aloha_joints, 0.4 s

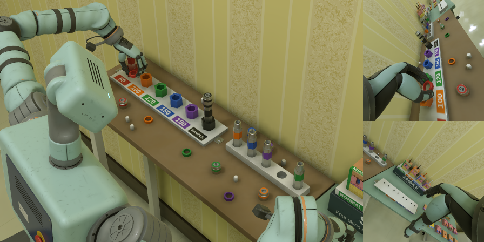R joints 129 134 -83 118 139 -106 47, 317 -470 329, 0 0 -100, 100 0 0, 81, tips 13 -10 103, 18 89 104, 3 90 105. L joints 45 104 -50 93 154 -61 -44, 454 455 101, -1 -1 -100, -66 76 0, 21, tips 13 -22 104, 20 -55 105, 5 -56 105. Torso joints 224. Base. Camera -212 -875 1237, 39 63 -67, 82 -57 -5
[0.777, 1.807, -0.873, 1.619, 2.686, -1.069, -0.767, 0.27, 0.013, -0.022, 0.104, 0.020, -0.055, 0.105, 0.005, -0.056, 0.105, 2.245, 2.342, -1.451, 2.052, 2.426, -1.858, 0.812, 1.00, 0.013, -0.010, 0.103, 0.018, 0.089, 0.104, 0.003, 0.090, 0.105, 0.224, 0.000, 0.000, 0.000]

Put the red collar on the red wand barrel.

[0.862, 1.764, -0.859, 1.367, 2.601, -1.146, -0.528, 0.08, 0.014, -0.027, 0.103, 0.020, -0.052, 0.104, 0.005, -0.053, 0.104, 2.245, 2.342, -1.451, 2.052, 2.426, -1.859, 0.812, 1.00, 0.013, -0.010, 0.103, 0.018, 0.089, 0.104, 0.003, 0.090, 0.105, 0.224, 0.000, 0.000, 0.000]
